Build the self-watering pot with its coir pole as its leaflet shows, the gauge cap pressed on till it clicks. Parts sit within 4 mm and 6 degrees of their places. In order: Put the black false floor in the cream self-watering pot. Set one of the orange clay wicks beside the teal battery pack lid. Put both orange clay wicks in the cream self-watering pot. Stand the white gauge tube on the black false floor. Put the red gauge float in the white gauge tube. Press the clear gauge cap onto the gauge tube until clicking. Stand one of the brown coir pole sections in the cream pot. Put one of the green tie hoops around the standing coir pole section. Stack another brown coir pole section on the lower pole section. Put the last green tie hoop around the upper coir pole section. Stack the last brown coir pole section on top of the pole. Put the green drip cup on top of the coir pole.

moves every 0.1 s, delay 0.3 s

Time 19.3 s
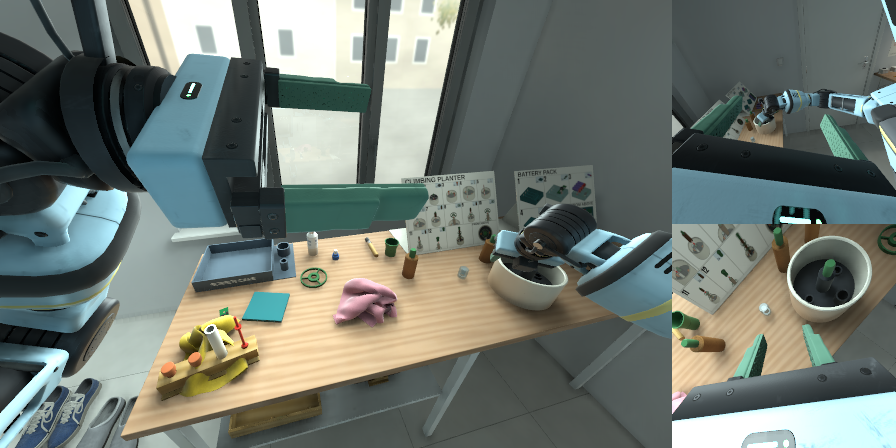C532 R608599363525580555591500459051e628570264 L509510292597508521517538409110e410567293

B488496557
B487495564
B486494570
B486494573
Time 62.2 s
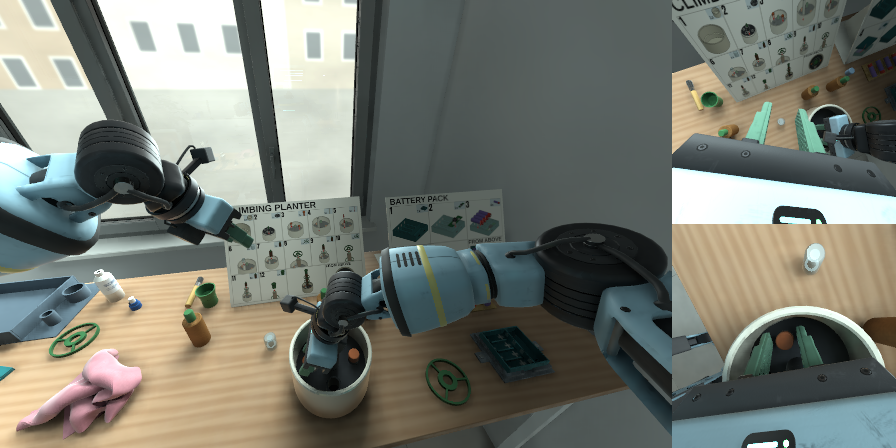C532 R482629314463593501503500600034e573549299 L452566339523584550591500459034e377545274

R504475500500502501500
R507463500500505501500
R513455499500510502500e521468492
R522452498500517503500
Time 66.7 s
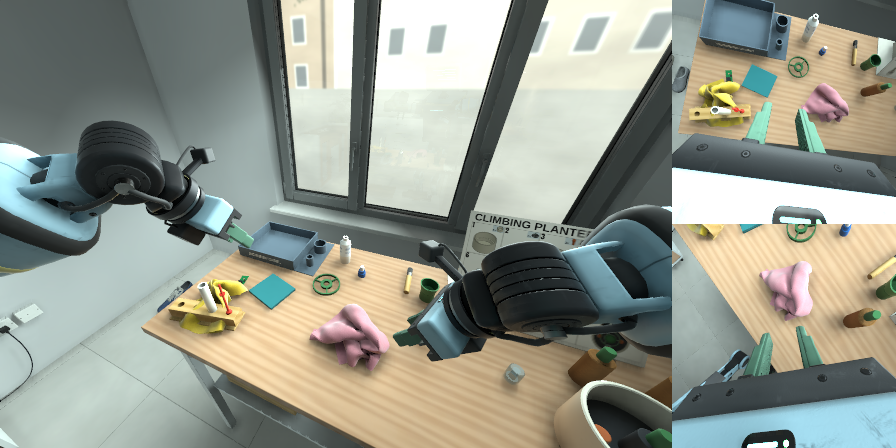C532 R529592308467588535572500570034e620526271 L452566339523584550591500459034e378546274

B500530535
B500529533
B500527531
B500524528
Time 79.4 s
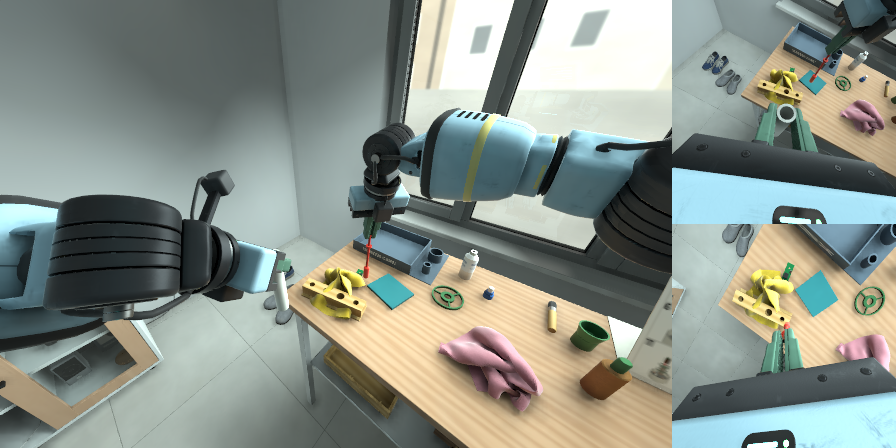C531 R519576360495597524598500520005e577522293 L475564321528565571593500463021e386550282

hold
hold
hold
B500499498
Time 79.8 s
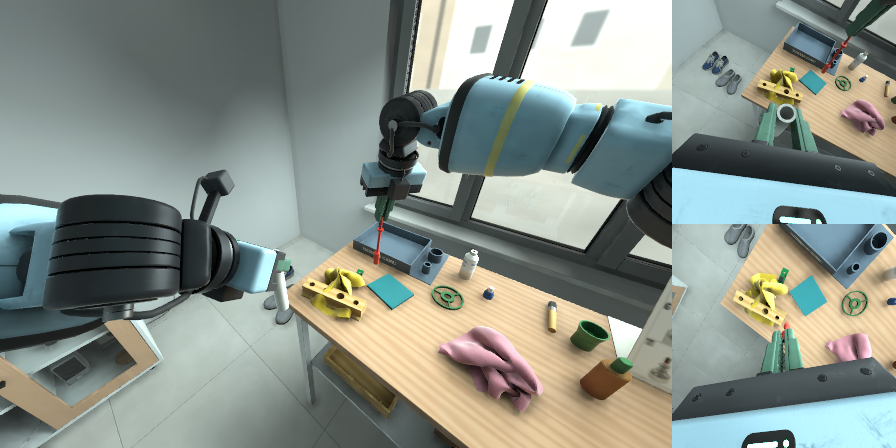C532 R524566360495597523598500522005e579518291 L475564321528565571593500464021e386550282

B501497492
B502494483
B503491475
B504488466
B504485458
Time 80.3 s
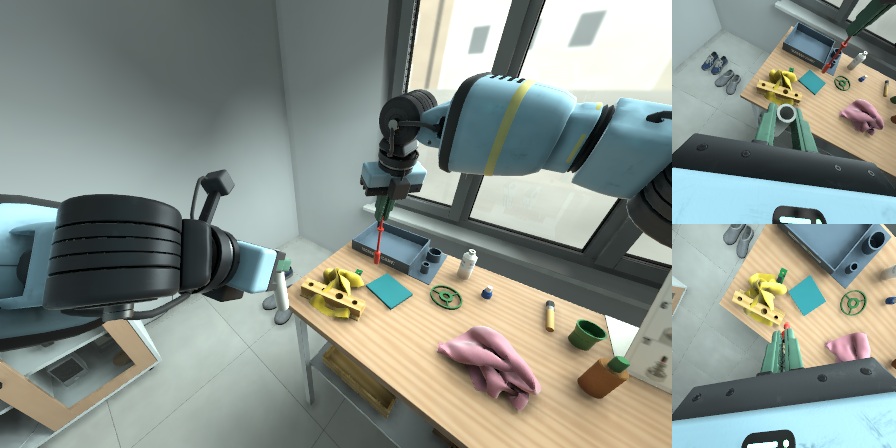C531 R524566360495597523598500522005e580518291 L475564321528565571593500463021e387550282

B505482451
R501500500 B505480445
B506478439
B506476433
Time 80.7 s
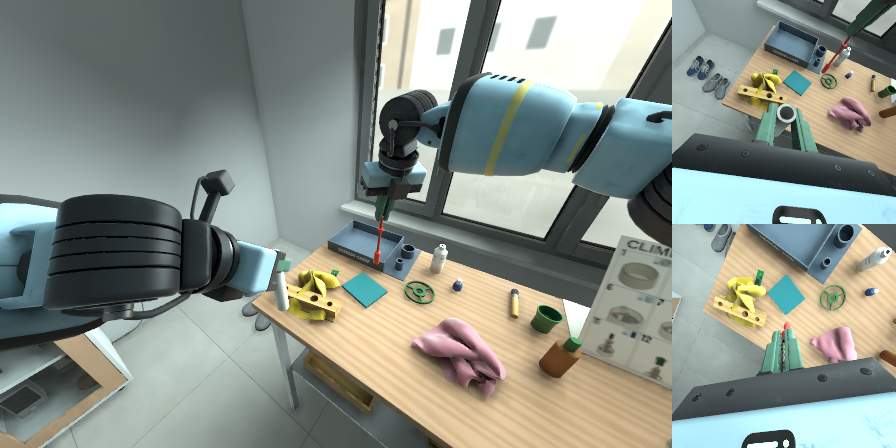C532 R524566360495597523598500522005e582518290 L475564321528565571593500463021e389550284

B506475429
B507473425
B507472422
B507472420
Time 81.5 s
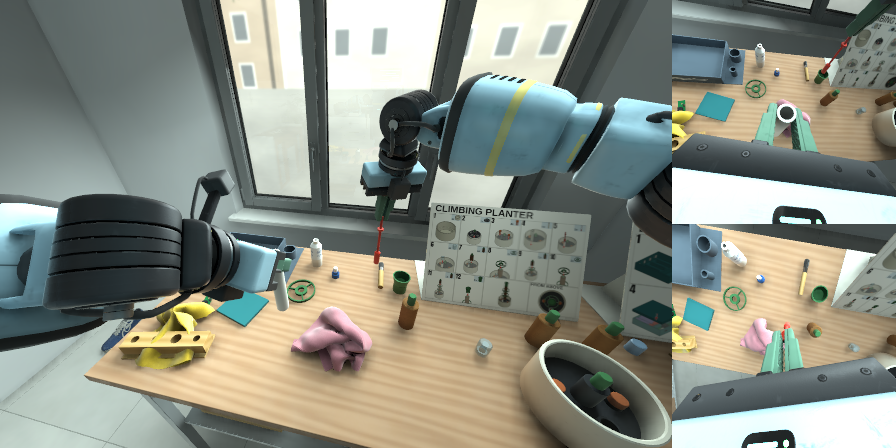C532 R524566360495597523598500522005e579518291 L475564321528565571593500463021e386550282

B507474426
B507475429
B506476434
B506478440
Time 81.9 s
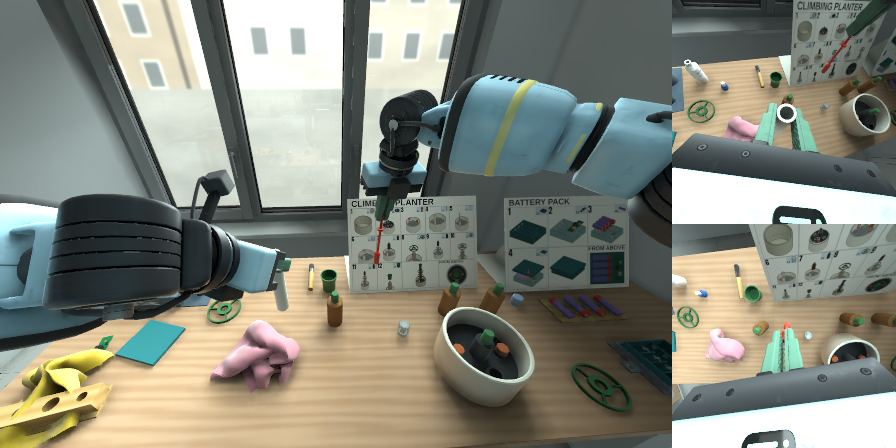C532 R524566360494597523598500522005e579518291 L475564321527565571593500464021e386550282

B505481446
B505483453
B504486460
B503489467
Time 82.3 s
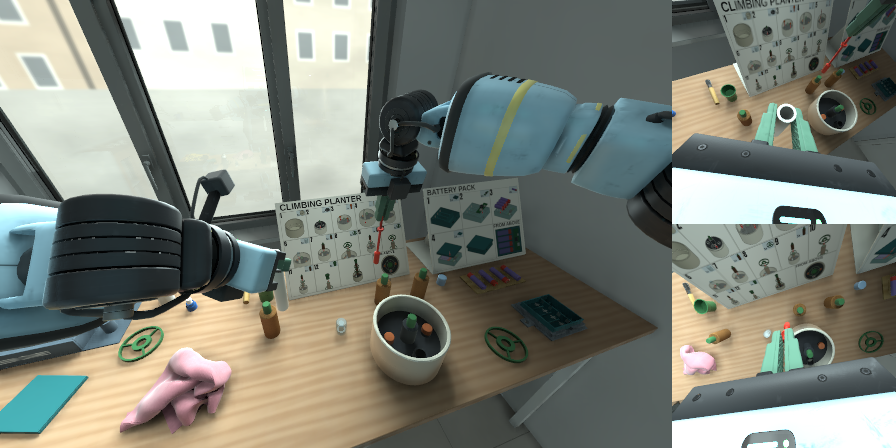C532 R524566360494597523598500522005e582518290 L475564321527565571593500464021e389550285

B503492475
B502495485
B501497494
hold
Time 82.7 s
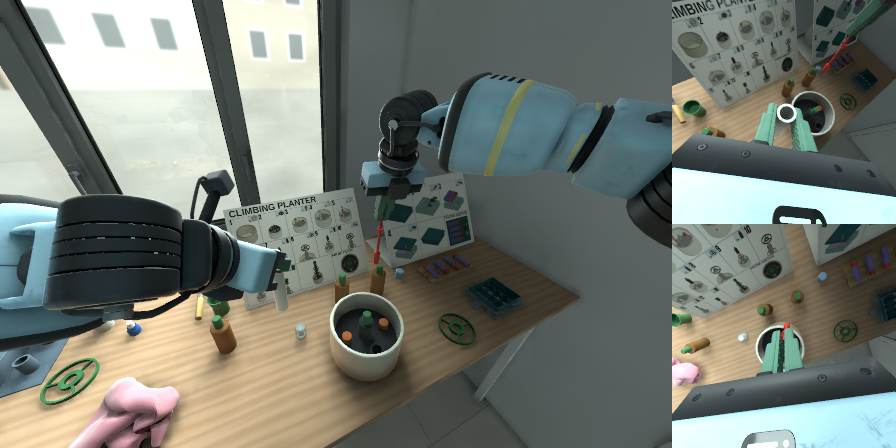C532 R524566360494597523598500522005e579518291 L475564321527565571593500464021e386550282

hold
hold
hold
hold
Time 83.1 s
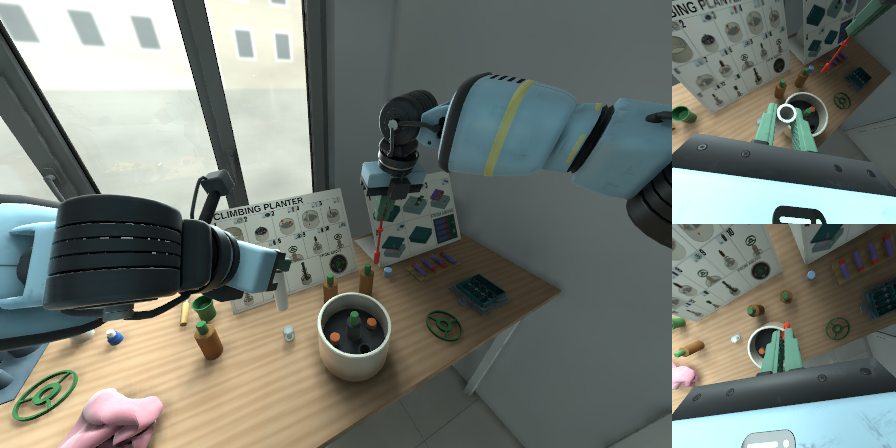C532 R524566360495597523598500522005e579518291 L475564321527565571593500464021e386550282

L505505501
L512511501500499500500
L520519502500498500500
L527527503500497500500
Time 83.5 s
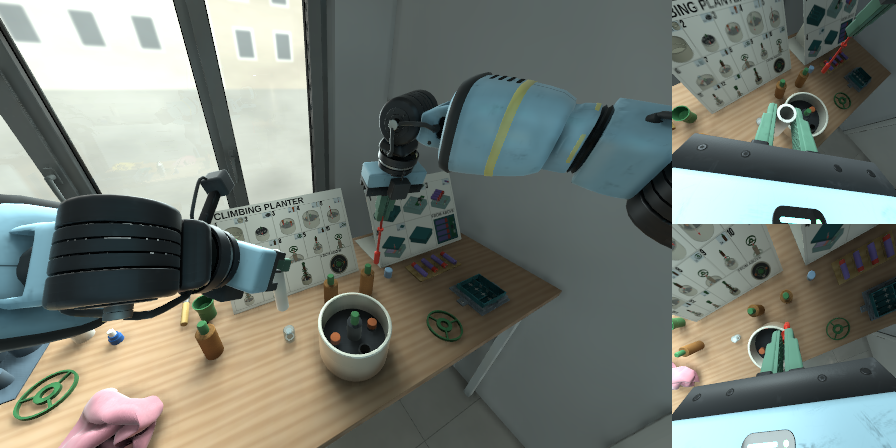C532 R524566360495597523598500522005e579518291 L475564321528565571593500464021e386550282

L533533504500496500500
L536536505500496500500
L537537504500495500500e541518515
L537537504500495500500e542518512
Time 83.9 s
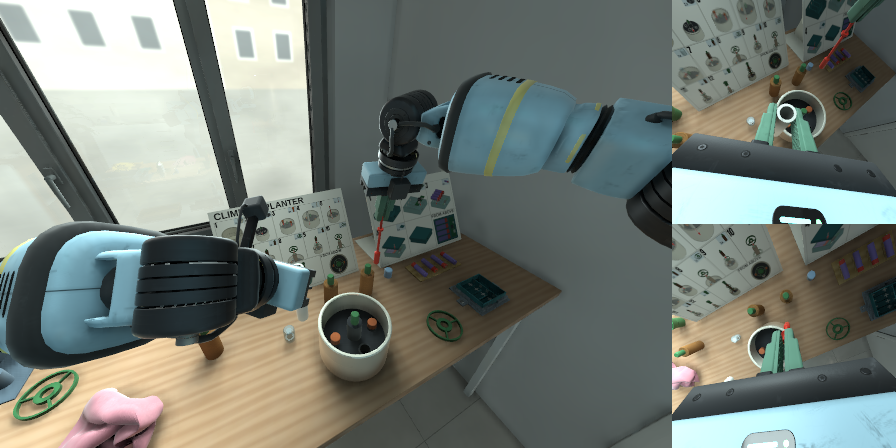C531 R524566360495597523598500522005e579518291 L483572322526565571594500466021e395555288

L534533503500496500500e538518508
L529530502499497500500e532517505
L521521502e522511503
L512512501
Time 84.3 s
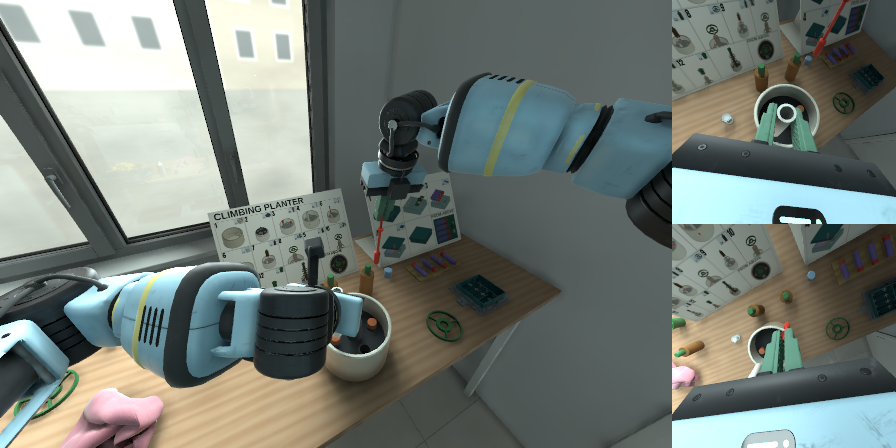C531 R524566361495597523598500522005e579518291 L501590325520565573596501474021e413563295

L506505501
L502503500
hold
L500500500
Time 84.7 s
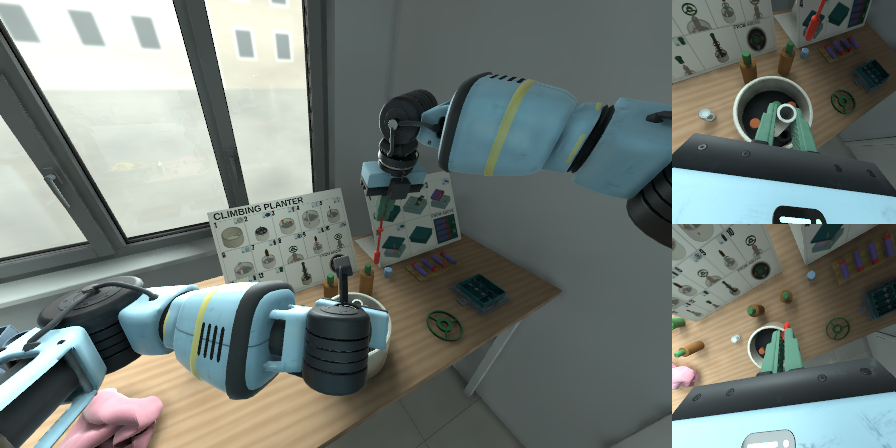C532 R524566360495597523598500522005e579518291 L510598325518566573597500476021e423568296

L500500500500499500500
hold
L500500500
hold
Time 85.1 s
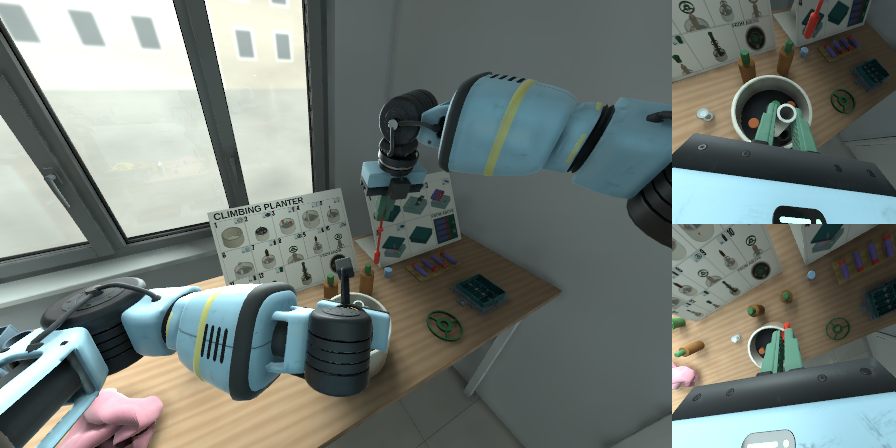C532 R524566360495597523598500522005e579518291 L510598325518566573597500476021e424569296

hold
L507501499
L513503498
L513506497
L510509498
L505509499
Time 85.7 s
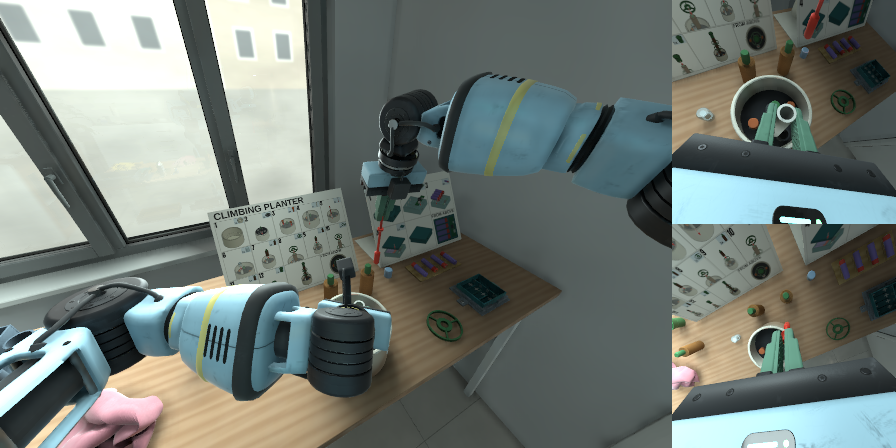C532 R524566360495597523598500522005e580518291 L511598325518566573597500476021e426569296

L501508500
L500507500
L500507500
L500504500
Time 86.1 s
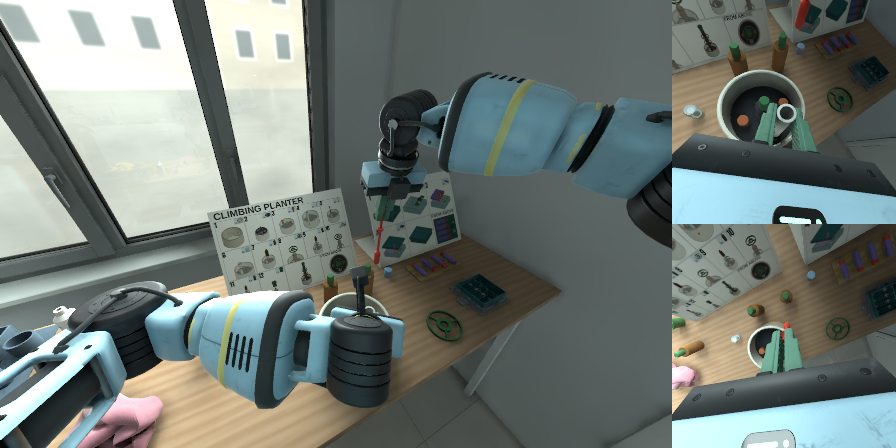C532 R524566360495597523598500522005e579518291 L515602324518566573597500477021e430571296

hold
L500500500
hold
L500501500
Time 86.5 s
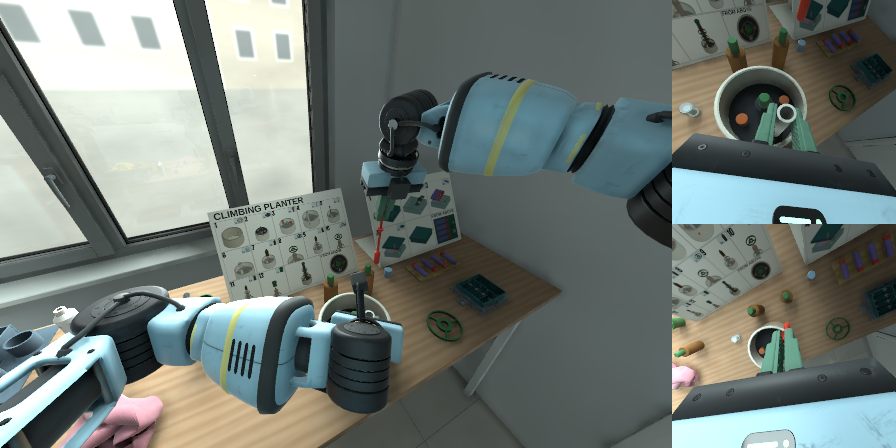C532 R524566360495597523598500522005e579518291 L515605324518566573597500476021e430573296

L500508500
L500517500
L500523500
L500525500
L500519500
L500513500
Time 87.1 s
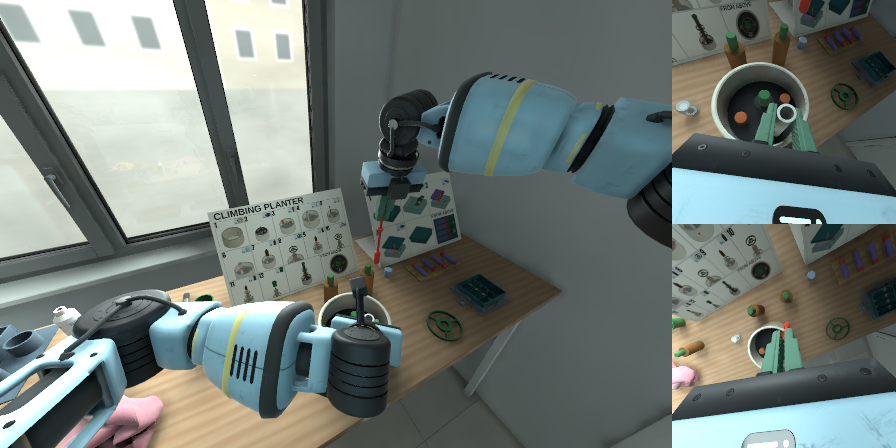C531 R524566360495597523598500522005e579518291 L515608324518566573597500476021e429575295

L500506500e499499500
hold
hold
hold
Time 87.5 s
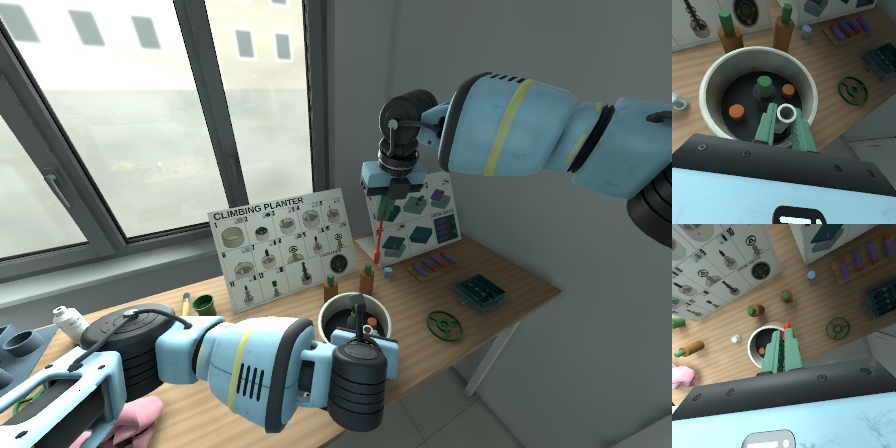C532 R524566360495597523598500522005e579518291 L515617324518566573597500476021e429579294

L500500500500500500500
hold
hold
hold
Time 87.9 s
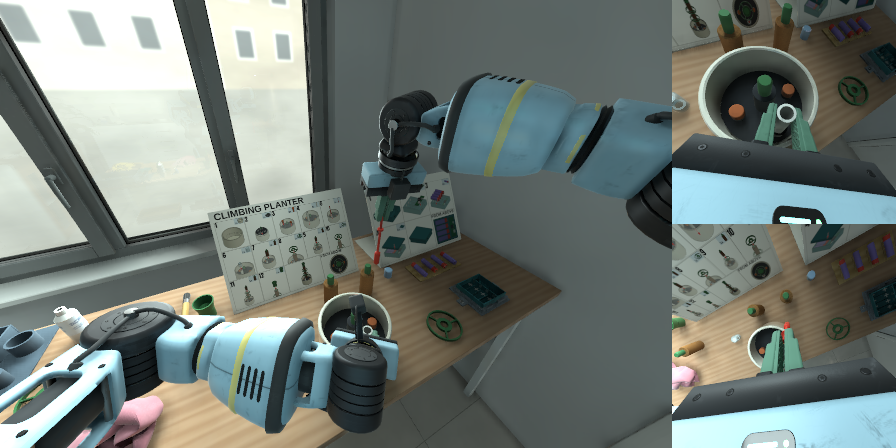C531 R524566361495597523598500522005e579518291 L515617324518565574597500476021e429579294

L500500501500500500517
hold
L500500500
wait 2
L499495494e499492503
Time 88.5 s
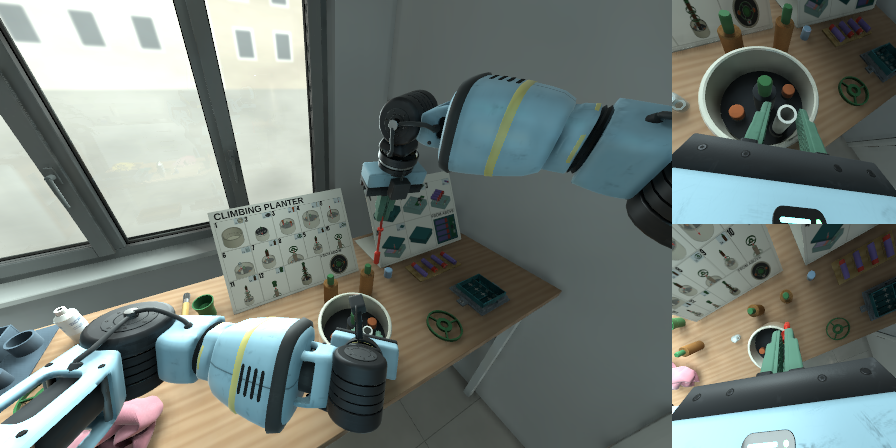C531 R524566361495597523598500522005e579518291 L515617325518565574597500476036e429579294

L497488487e499483505
R499501493 L494481480e498479506
R497503484500499500500 L490478474500500500500e498474507
R495506471500496500500 L478486478499500500500e484479504
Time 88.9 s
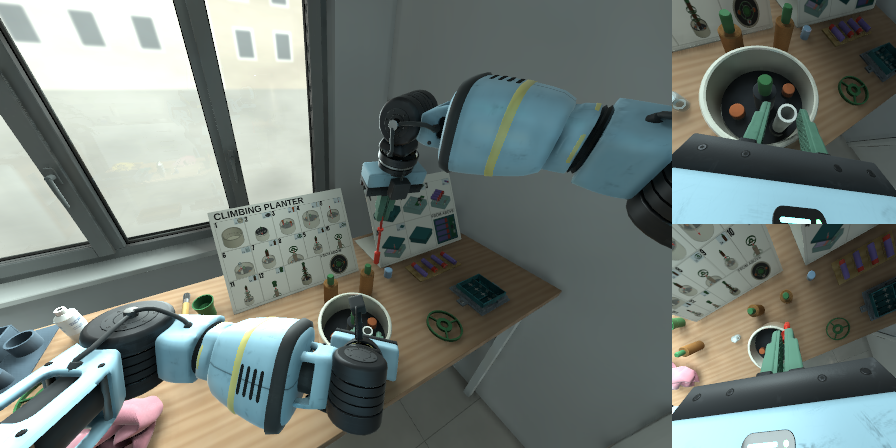C531 R524566360495597523598500522005e579518291 L515617324518565574597500476038e429577295

R492508459500494500500 L464497488497501501500e466489497
R490510450500493500500 L451510498495501502500e449497490
R489511445499491500500 L444518505494501502500e439499483
R491511447499491500500 L443522508494501501500e437499476
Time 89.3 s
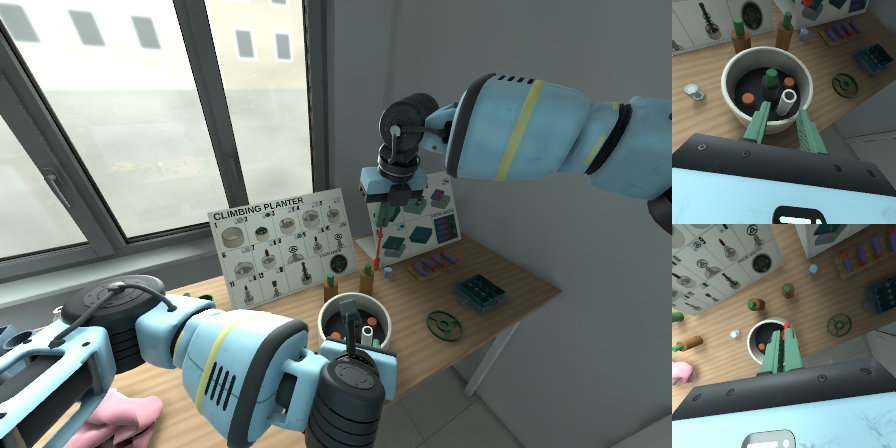C532 R522567353494597524597500524005e584516289 L510608314519565574597499476038e426568297

R492510451499493500500 L443522508494501502500e439497471
R493507464499495500500 L446521508494501502500e445499467
R496504477 L450520507495501501500e453501466
R498503488 L461515506497501501500
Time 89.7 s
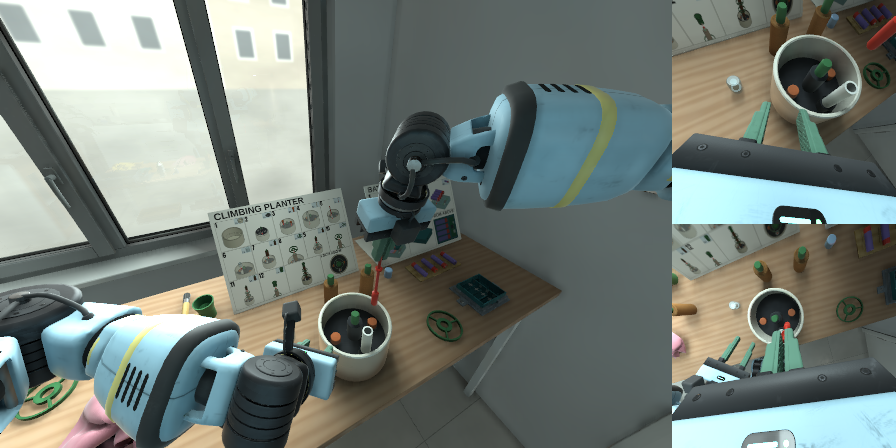C532 R519572333492597523594500535005e593513284 L490614314518571568597500475038e401567289

R499502495 L475509504498500501500
R500500498500499500500 L487504503
hold
hold
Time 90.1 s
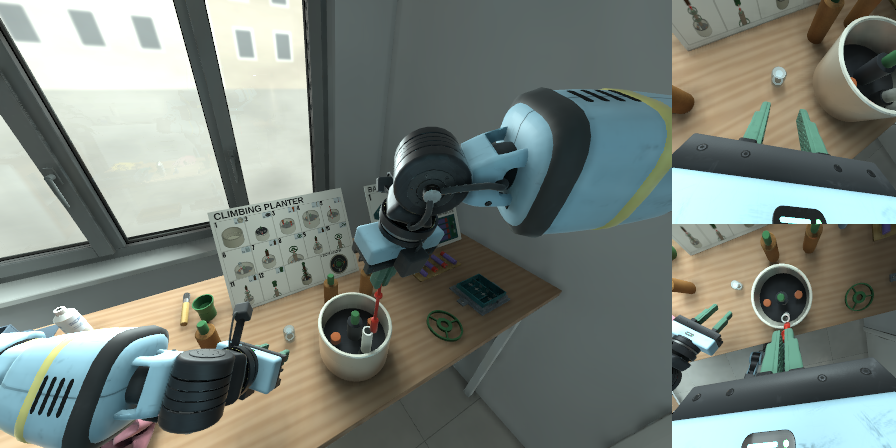C531 R517574319490597522592500540005e596512283 L465623317518577562596500473038e380566275

hold
hold
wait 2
R497502505
R495505510
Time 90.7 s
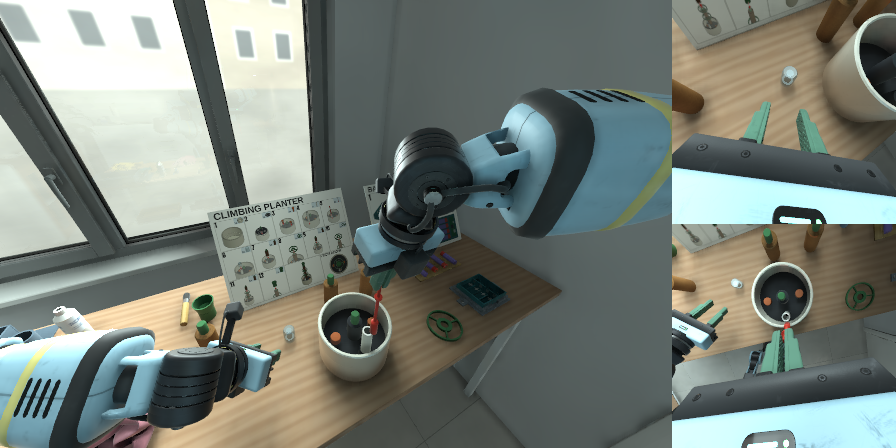C532 R517574318490597522591500541005e596512283 L462624318517577561596500473038e378566273

R496508509
R497510506
R499510503
R500508501
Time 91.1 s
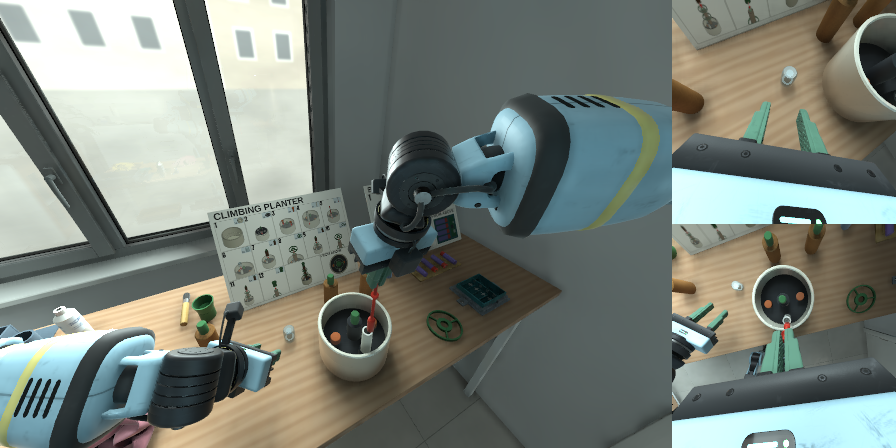C531 R516576321490597522591500541005e594513284 L462624318517577561596500473038e378566273

R500507500
R500507500
hold
hold
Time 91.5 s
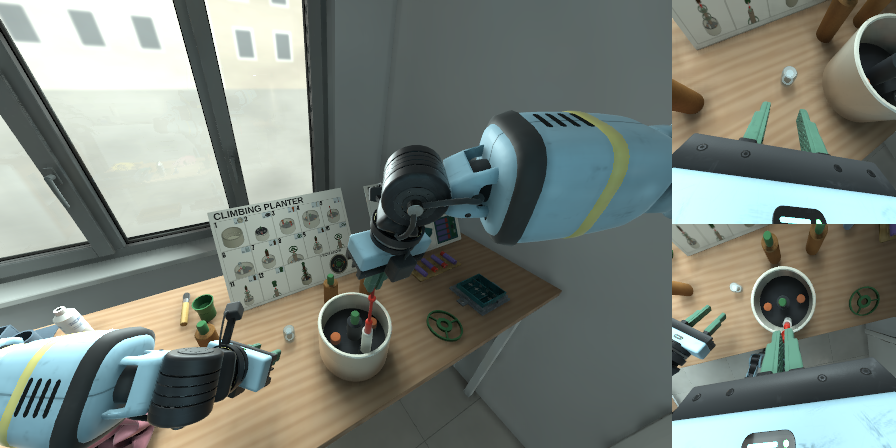C532 R515580322490597522591500541005e593515285 L462624318517577561596500473038e378566273

hold
R500508500
R500517500
R500524500 L500501500
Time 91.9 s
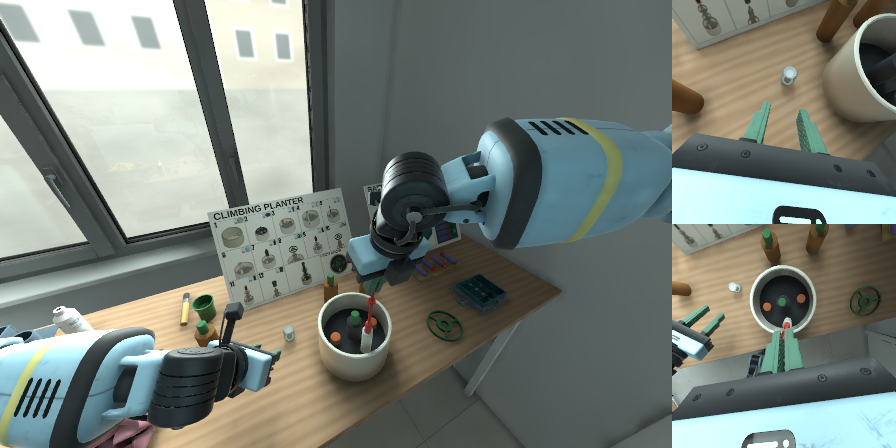C532 R515581322490597522591500541005e593516286 L462624318517577561596500473038e378566273

R500527500e497508505
R500529500
R499527500
R500527500
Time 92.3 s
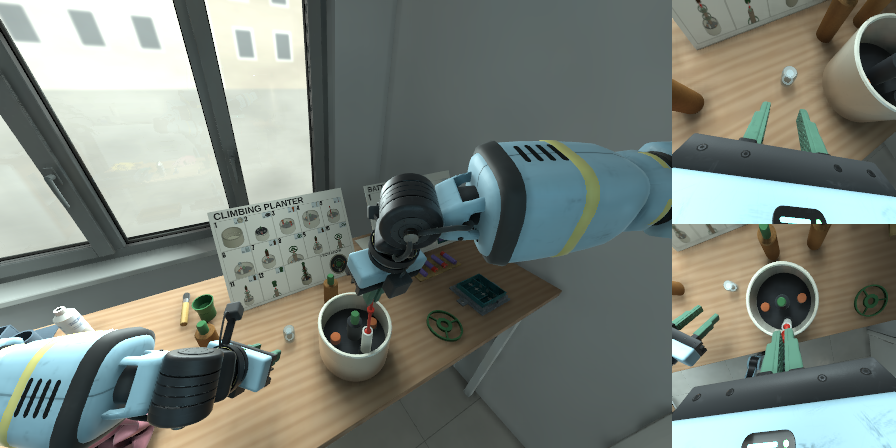C532 R515589322490597522591500541005e593519287 L462624318517577561596500473038e378566273

R500524500
R500520500
R500516500
R500514500
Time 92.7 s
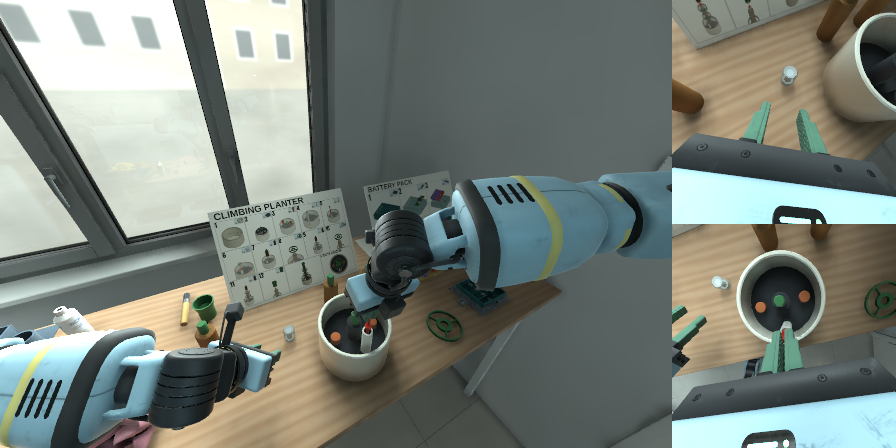C532 R515602322490597522591500541005e592524290 L462625318517577561596500473038e378566273

R500511500
R500507500
hold
hold
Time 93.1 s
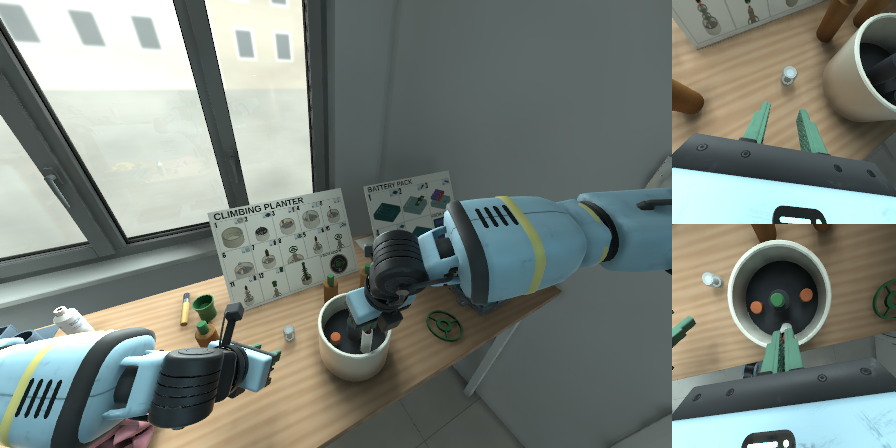C532 R515609322490597522591500541005e591528292 L462625318517577561596500473038e378566273

R500502500
R501501500500500500517
hold
hold
R499499500
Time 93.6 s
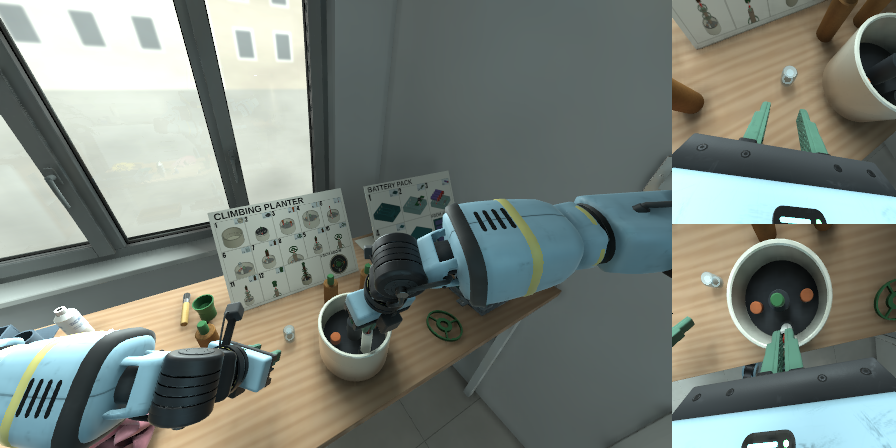C531 R515609322490597522591500541005e591529292 L462625318517577561596500473038e378566273

R499497500 L500499501500500500514
R500490498e499491497 L503498507499500500500
R503482497 L506497514498500500500
R510478505501501500500 L510501522495499501500
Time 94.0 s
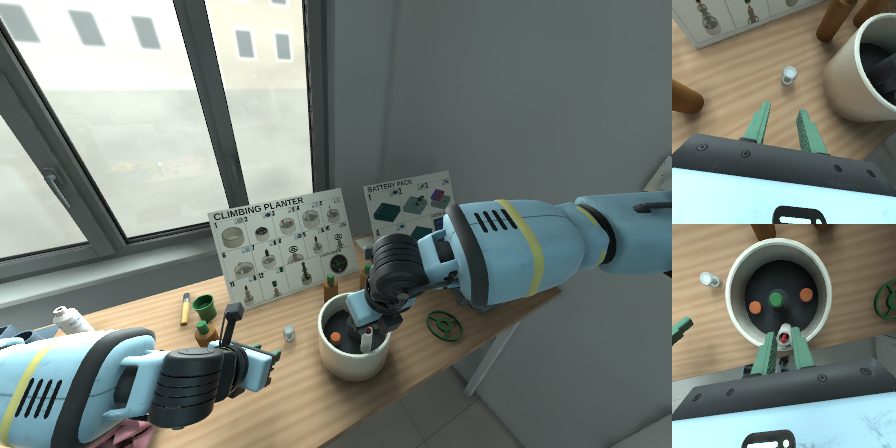C532 R515609322490597522591500541022e591529292 L462625318517577561596500473038e378566273

R518479517502502501500 L511506527493499502500
R528487533503503502500 L508509522494499502500
R534496545505504502500 L505510513496500501500e511499509
R536501550507505502500 L502508506
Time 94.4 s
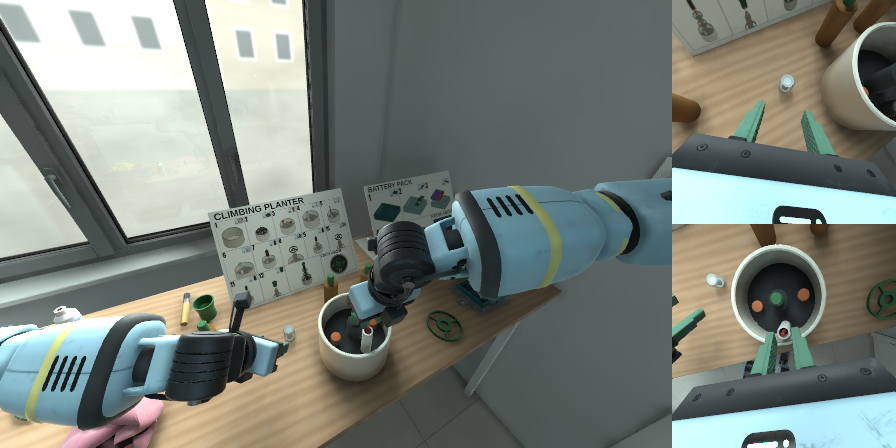C531 R517602322490597523591500540022e593525290 L464624324516580558597499474052e381565277

R537502552508506503500e515510495
R535503549507505502500e509509498 L500501500
R532502544506504501500
R524502533505503501500
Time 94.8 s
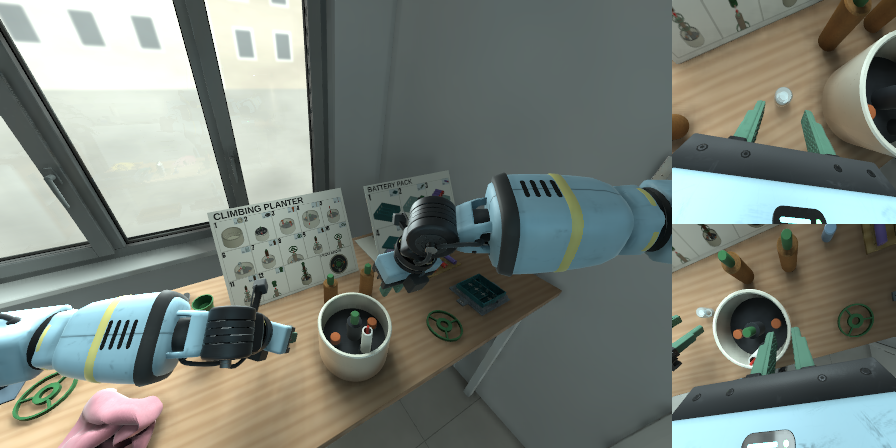C532 R530599340489594531594500535022e602527286 L466628331514584553597500474052e386564281

R515502521
R507500511
hold
hold
